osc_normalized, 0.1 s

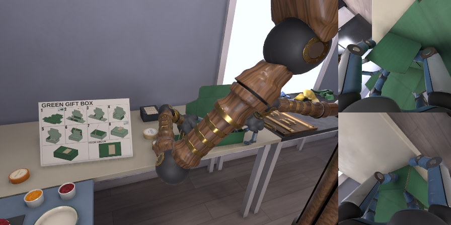R 510 -96 52, 49 -2 -87, 4 100 0, 4, tips 0 0 173, 65 0 179, 1 24 178, -100 7 181. L 563 134 51, -5 -81 -58, 3 58 -82, 53, tips 0 43 178, 82 1 184, 0 -30 179, -103 0 181. Base. Camera -239 662 632, 84 -32 -44, -34 -94 4

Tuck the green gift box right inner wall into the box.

[0.000, 0.000, 0.000, -0.007, 0.013, 0.008, 1.00, 0.000, 0.000, 0.000, 0.000, 0.000, 0.000, 0.000, 0.000, 0.000, 0.000, 0.000, 0.000, -0.001, -0.002, 0.001, 0.000, 0.000, 0.000, 0.32, 0.000, 0.000, 0.000, 0.000, 0.000, 0.000, 0.000, 0.000, 0.000, 0.000, 0.000, 0.000, 0.000, 0.000, 0.000]
